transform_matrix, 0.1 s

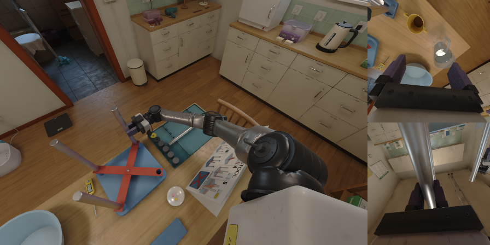R 593 -309 203, 44 90 1, -90 44 0, 24. L 361 329 309, 0 0 -100, 0 100 0, 94. Base. Camera 188 -67 809, 22 -54 -81, -92 -38 0
right matrix: -0.001 -0.897 0.443 0.593 0.008 0.443 0.896 -0.309 -1.000 0.004 0.007 0.203; gripper: 0.024
left matrix: -1.000 0.000 0.000 0.361 0.000 1.000 -0.001 0.329 0.000 -0.001 -1.000 0.309; gripper: 0.094
base: 0.000 0.000 0.000

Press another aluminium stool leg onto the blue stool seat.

right matrix: -0.005 -0.894 0.448 0.591 -0.010 0.448 0.894 -0.309 -1.000 0.000 -0.011 0.195; gripper: 0.014
left matrix: -1.000 0.000 0.000 0.360 0.000 1.000 0.000 0.330 0.000 0.000 -1.000 0.310
